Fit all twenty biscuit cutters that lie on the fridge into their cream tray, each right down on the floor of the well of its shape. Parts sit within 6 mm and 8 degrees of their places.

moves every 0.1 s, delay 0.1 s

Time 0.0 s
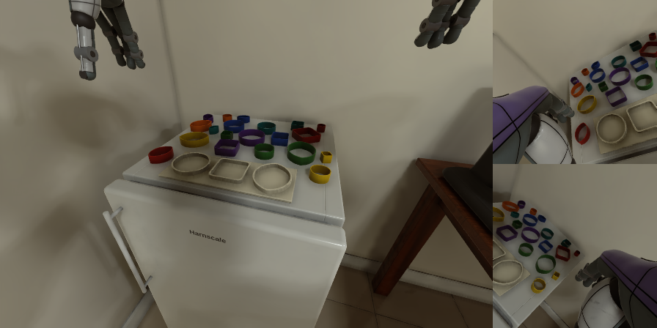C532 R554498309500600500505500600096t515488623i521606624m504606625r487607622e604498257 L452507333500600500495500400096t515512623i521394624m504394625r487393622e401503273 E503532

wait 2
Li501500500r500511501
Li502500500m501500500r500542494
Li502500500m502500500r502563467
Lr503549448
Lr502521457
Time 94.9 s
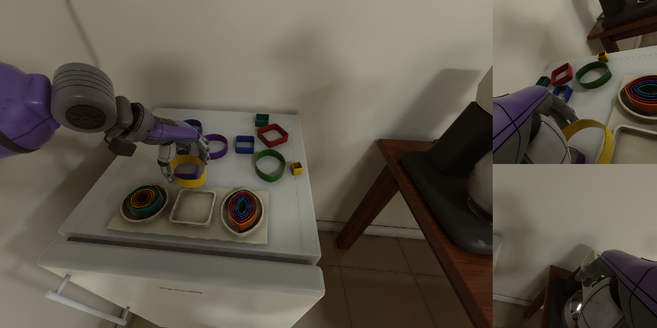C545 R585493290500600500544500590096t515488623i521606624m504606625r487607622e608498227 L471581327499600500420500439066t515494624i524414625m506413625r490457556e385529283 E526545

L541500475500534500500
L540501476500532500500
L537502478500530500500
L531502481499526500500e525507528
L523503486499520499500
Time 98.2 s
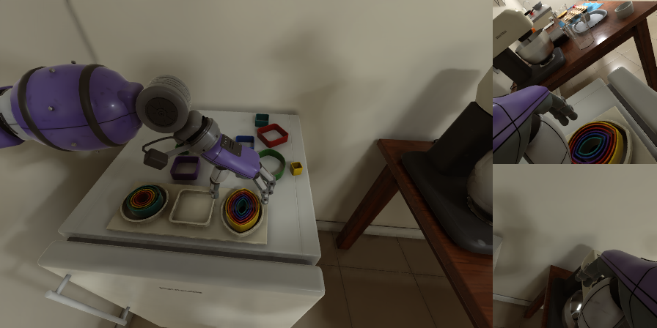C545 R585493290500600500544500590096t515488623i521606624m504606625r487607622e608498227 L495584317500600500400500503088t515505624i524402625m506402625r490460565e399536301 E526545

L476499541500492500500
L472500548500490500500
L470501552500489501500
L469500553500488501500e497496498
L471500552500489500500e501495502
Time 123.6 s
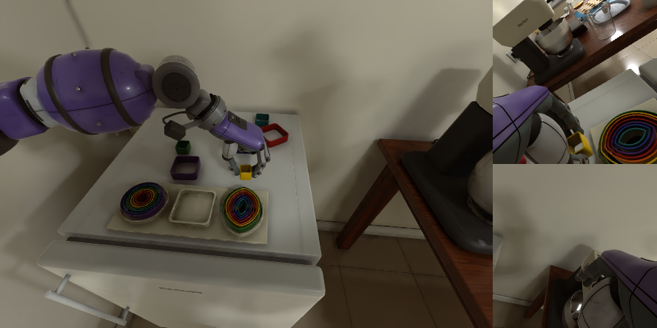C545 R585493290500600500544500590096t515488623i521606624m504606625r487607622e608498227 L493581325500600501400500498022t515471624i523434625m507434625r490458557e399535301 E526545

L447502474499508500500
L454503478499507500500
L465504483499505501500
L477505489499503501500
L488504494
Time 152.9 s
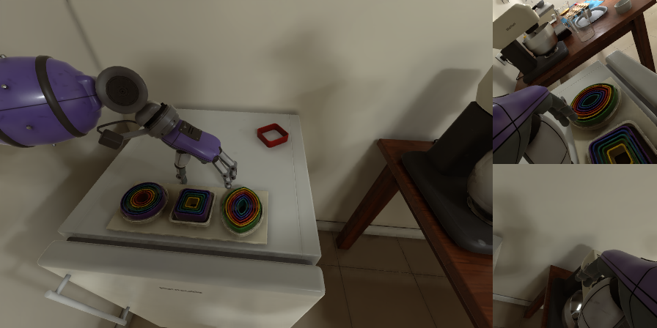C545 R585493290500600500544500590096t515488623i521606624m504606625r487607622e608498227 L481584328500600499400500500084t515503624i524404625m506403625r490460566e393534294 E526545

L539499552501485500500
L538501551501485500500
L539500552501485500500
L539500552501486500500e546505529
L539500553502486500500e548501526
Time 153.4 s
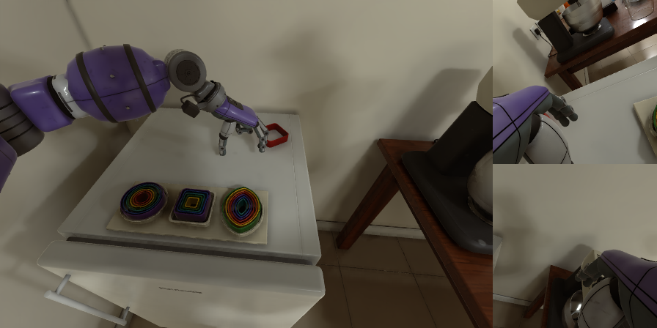C545 R585493290500600500544500590096t515488623i521606624m504606625r487607622e608497227 L502584355500600499404499474084t515503624i524404625m506403625r490460566e415539313 E526545

L538501552502486500500e549499522
L534503547501487500500
L531505541501488500500
L522508530502491500500
L515510521502494500500
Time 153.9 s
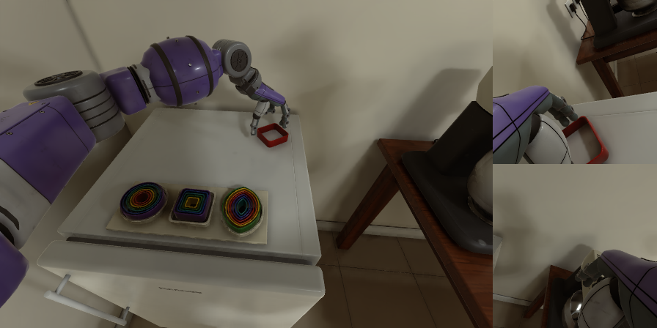C545 R585493290500600500544500590096t515488623i521606624m504606625r487607622e608497227 L518586378499600499411499454084t515503624i524404625m506403625r490460566e440539321 E526545

L507508511
L502504504
hold
hold
L499510501t500497500i500503500m500503500
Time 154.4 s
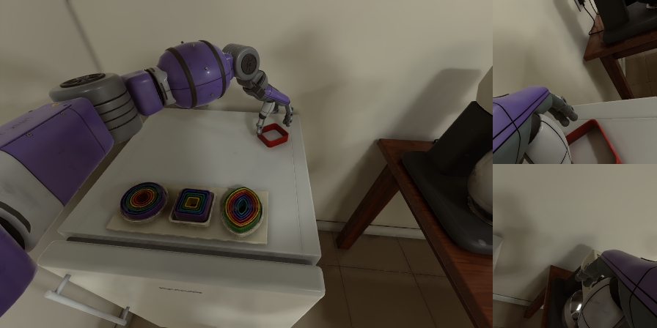C545 R585493290500600500544500590096t515488623i521606624m504606625r487607622e608498227 L520588381499600500413499451084t515503624i524404625m506403625r490460566e443540322 E526545

L499518501t500495500i500505500m500505500
L500516501t500495500i500505500m500505500
L501509500500499499500t500495500i500505500m500505500
L500504500t500499500i500505500m500505500
L499502500500500500500i500501500m500501500
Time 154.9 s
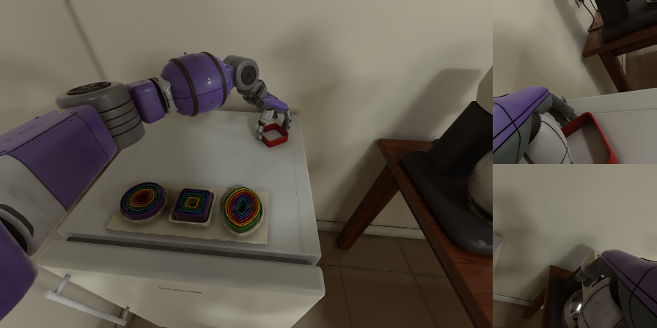C545 R585493290500600500544500590096t515488623i521606624m504606625r487607622e608498227 L520594381500600500413500451074t515498624i524410625m506410625r490460566e443543321 E526545

L500501500t501494500i500502500m500501500
L500499500t501488501i500503501m500503500r500500497
L500490500t501489501
L499480499i500506500m500505499r500500497
L496472495500501500500t500491500r500500497
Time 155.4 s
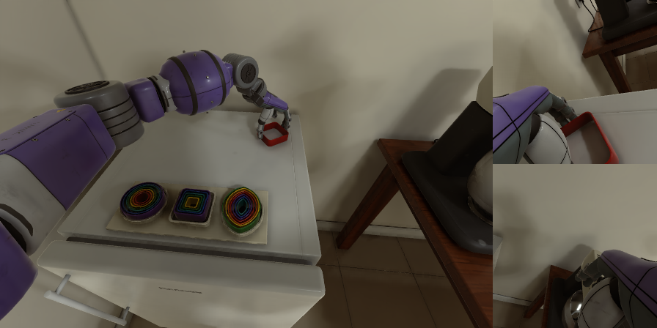C545 R585493290500600500544500590096t515488623i521606624m504606625r487607622e608498227 L520590381500600500413500451072t515496625i524410626m506409625r490460563e443542321 E526545

L491472488500503500500m500505500
L484479478500506500500r500500497e472489496
L477487468500509500500
L468495458500511500500r500499497
L463499451499513500500
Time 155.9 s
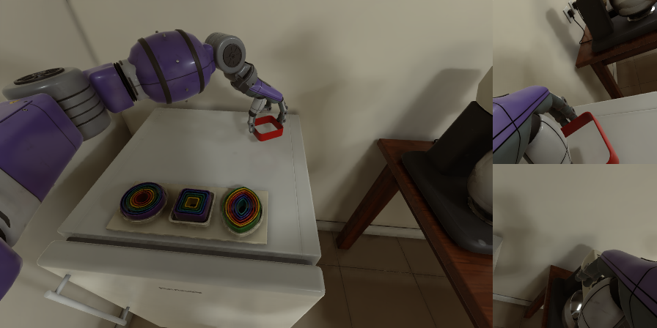C545 R585493290500600500544500590096t515488623i521606624m504606625r487607622e608498227 L510580368500600501408501462072t515497624i524410625m507410625r490459558e426538318 E526545

L461501448499514500500
L461501447499515500500r500499499e453494474
L460501446499515501500
L461500447498514500500
L461501447498514500500r500499499
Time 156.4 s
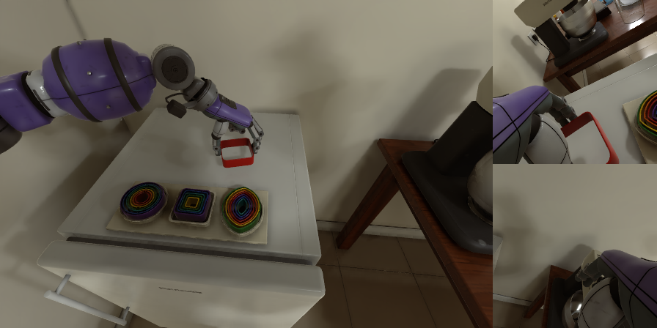C545 R585493290500600500544500590096t515488623i521606624m504606625r487607622e608498227 L490580340500600501401500486072t515497624i524410625m507410625r490458557e401535303 E526545

L461501448499515500500
L465502453499513500500
L470503459499511501500
L478504470499508501500
L484505479499506500500
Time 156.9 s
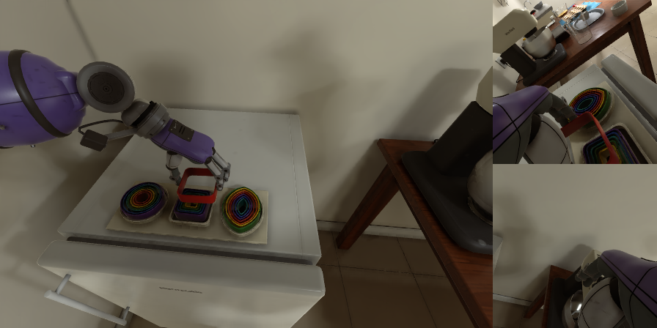C545 R585493290500600500544500590096t515488623i521606624m504606625r487607622e608498227 L473582317500600501400500508072t515497624i524410625m507410625r490457556e386529284 E526545

L492504489
L497501496499502500500
L500500500
hold
L500501501
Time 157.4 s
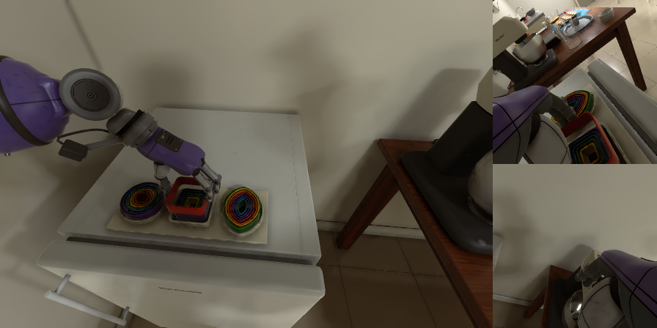C545 R585493290500600500544500590096t515488623i521606624m504606625r487607622e608497227 L471582314500600500401500511072t515497624i524410625m507410625r490457556e384528282 E526545

L500504501
L500508501
L500511501
L500513501
L500515500
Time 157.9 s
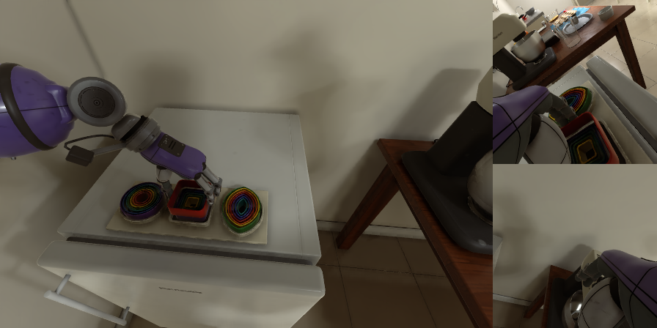C545 R585493290500600500544500590096t515488623i521606624m504606625r487607622e608497227 L471587315500600500401500511072t515497624i524410625m507410625r490457556e385529283 E526545

L500515500
L500511500
L500507500
hold
L499504500
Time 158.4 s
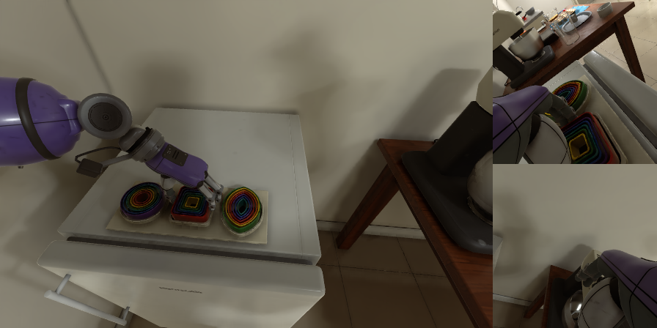C545 R585493290500600500544500590096t515488623i521606624m504606625r487607622e608498227 L471591315501600501401501511072t515497624i524411625m507411625r490457556e385529283 E526545

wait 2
L499503500t500495500i499502500m500502500
L499502500t501500500i500501500m500501500
Lt500501500i500499500m500499500
Lt500501500i500498500m500498500
L500499500t500502500i500497500m500497500
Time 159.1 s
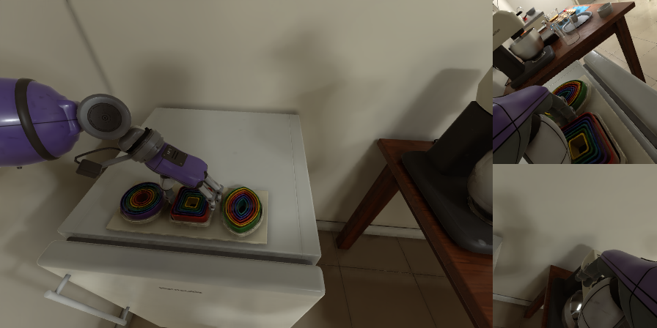C545 R585493290500600500544500590096t515488623i521606624m504606625r487607622e608498227 L471591315501600501401501511075t515499624i524410625m507410624r490457556e385529283 E526545

L500495500t500503500i500497500m500496501
L500487500t500505500i500494500m500493501r500502504
L499478501t500503500m500495500r500501505
L495470505m500498500r500501505
L490463511r500501505
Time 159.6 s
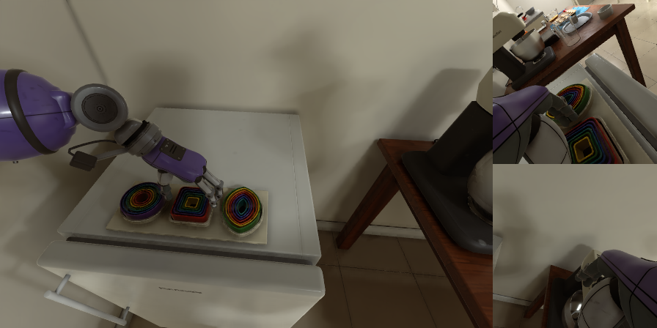C545 R585493290500600500544500590096t515488623i521606624m504606625r487607622e608497227 L470585315500600500401500511087t515504624i524403625m507403625r490458560e384528282 E526545

L481461519r500501505
L474462527r500501504
L469474532
L468487533499500501500
L474496527
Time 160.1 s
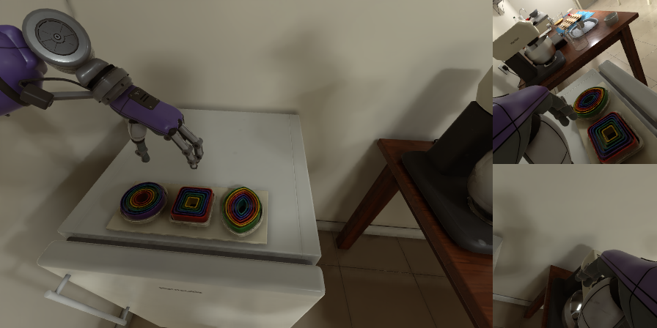C545 R585493290500600500544500590096t515488623i521606624m504606625r487607622e608498227 L458567328500600500401500511086t515504624i524402625m507403625r490460566e384527281 E526545

L482499518
L490501509
hold
hold
hold
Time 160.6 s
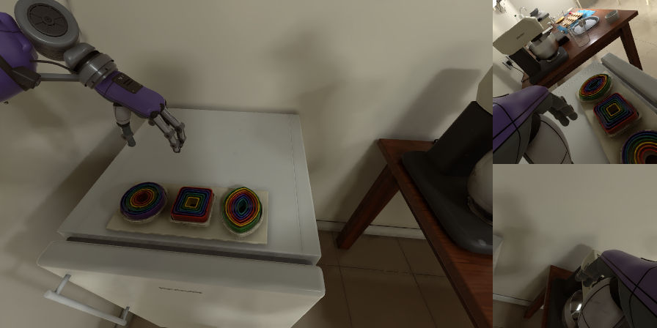C545 R585493290500600500544500590096t515488623i521606624m504606625r487607622e608497227 L451567334500600500401500511086t515504624i524402625m507403625r490460566e385527282 E526545

hold
hold
hold
hold
hold
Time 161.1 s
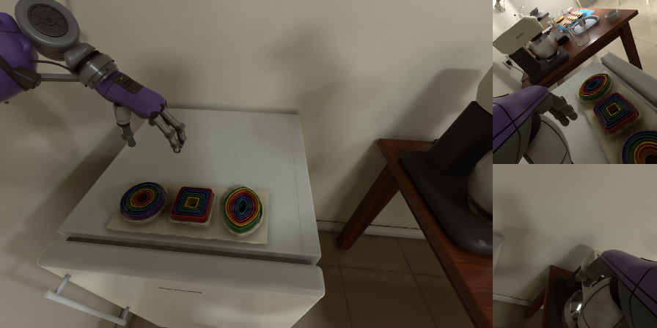C545 R585493290500600500544500590096t515488623i521606624m504606625r487607622e608497227 L451567334500600500401500511086t515504624i524402625m507403625r490460566e385527282 E526545

hold
hold
hold
hold
hold
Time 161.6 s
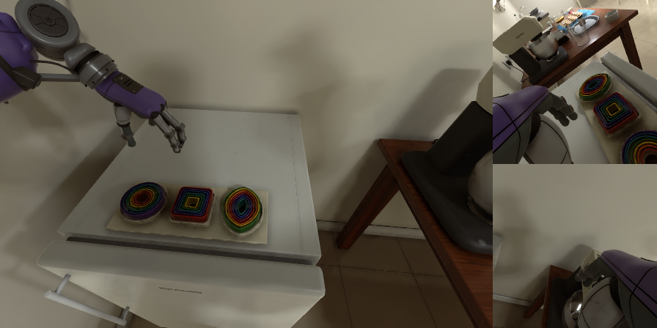C545 R585493290500600500544500590096t515488623i521606624m504606625r487607622e608497227 L451567334500600500401500511086t515504624i524402625m507403625r490460566e385527282 E526545

done
